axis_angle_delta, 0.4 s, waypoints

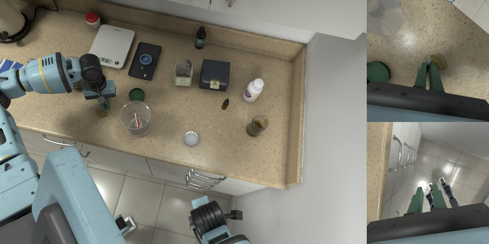R 415 -57 129, 8 -1 -100, -26 -97 -1, 22. L 334 499 43, -9 -20 -98, -91 43 -1, 8. Base. Camera 323 0 962, 24 28 -93, 84 -55 5

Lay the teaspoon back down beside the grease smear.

right position: 0.0 -0.1 -0.1; rotation: -0.22 0.93 -0.29 0.5
left position: 1.4 -0.5 11.4; rotation: -0.36 -0.19 -0.91 24.9; gripper: 0.6
base: 0.0 0.0 0.0
